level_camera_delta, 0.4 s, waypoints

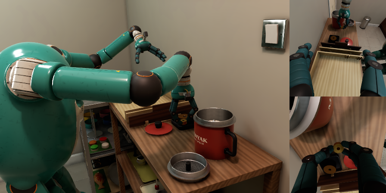R 126 394 886, 1 100 0, -99 1 -14, 18, tips 0 -18 145, 12 16 146, -12 17 147. L 16 206 1242, 32 56 -76, -92 -2 -40, 126, tips 0 75 145, 12 -74 147, -12 -74 147. Camera 479, -2 31 95, 100 7 0

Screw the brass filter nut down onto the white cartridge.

R531419467500495501485t500519492i500485494m500486494 L500500500500500500500
